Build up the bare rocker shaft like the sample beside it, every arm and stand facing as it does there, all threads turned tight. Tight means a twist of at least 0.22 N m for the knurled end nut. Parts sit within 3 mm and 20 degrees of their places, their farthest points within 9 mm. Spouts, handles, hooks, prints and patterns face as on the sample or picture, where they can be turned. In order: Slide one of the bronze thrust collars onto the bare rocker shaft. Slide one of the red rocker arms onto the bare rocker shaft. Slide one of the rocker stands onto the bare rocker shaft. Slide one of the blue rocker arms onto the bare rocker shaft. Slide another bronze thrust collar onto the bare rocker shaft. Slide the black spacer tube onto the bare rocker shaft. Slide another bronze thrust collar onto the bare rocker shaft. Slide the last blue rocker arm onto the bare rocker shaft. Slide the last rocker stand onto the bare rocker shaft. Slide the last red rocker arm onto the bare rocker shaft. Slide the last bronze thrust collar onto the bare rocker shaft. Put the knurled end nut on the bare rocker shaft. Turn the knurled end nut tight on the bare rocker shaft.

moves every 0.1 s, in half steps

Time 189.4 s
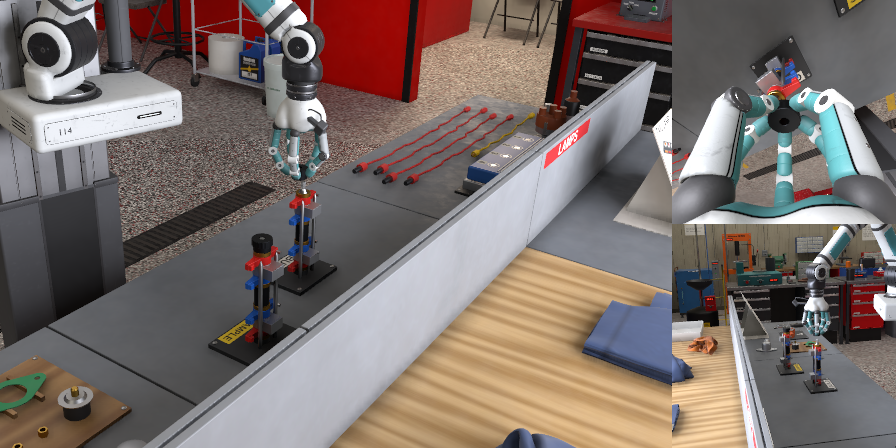C526 R487648612500600500412500547030t500477646i522493646m514519646r488519646l478494647e410521627

R519508524502480501500
R512506513502490501500
hold
hold
hold
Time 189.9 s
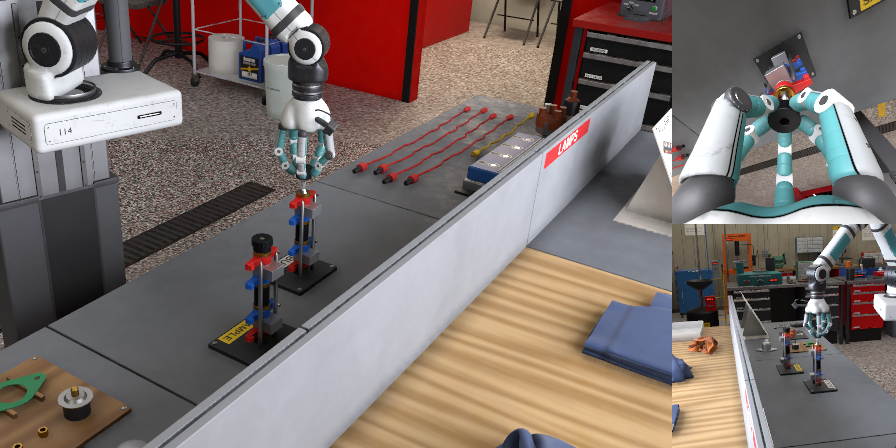C526 R489648614500600500409499541030t500477646i522493646m514519646r488519646l478494647e412522628

R503500499
Rt501514493i483508491m491486493r511484490l520502490
R503502497
hold
Rt501514493i482508490m491486492l519503490
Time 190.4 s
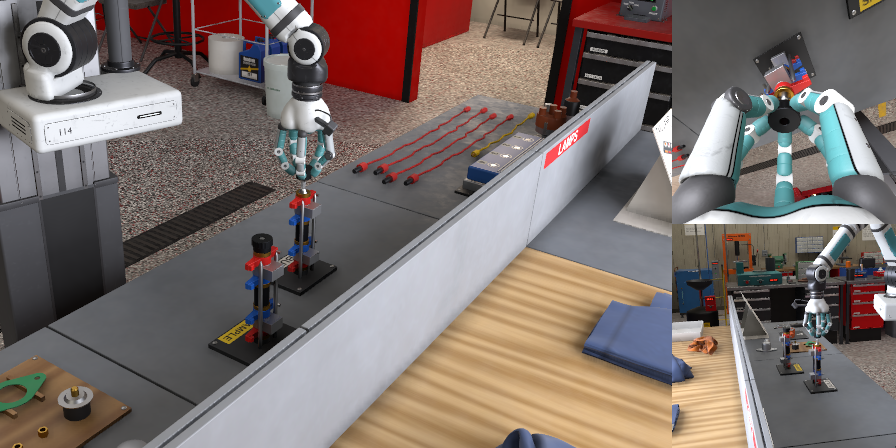C526 R489648614500600500409499541030t500477646i522494647m514519647r488519646l478494647e412522628

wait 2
R504508500
R504516500
R504522500
R504522500
